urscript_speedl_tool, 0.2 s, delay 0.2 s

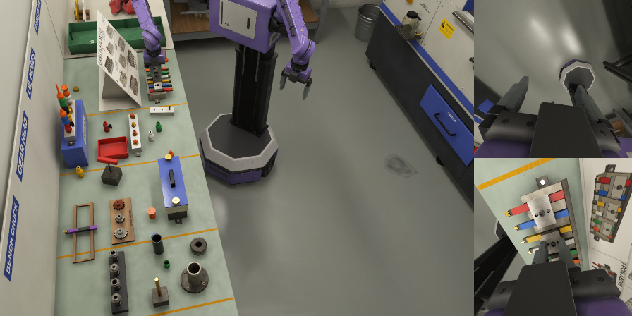R -315 1272 1577, 0 100 0, -99 0 -12, 24. L 299 1106 1302, 0 100 0, -85 0 52, 94. Base. Camera 1351, 4 76 64, 100 -6 0

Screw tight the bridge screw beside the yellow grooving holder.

speedl(in_tool([0.001, 0.001, -0.002, 0.00, 0.00, -2.24]), a=5) # right
rq_move(191) # right
speedl(in_tool([0.000, 0.000, 0.000, 0.00, 0.00, 0.00]), a=5) # left
rq_move(0) # left
set_base([0.000, 0.000, 0.00])
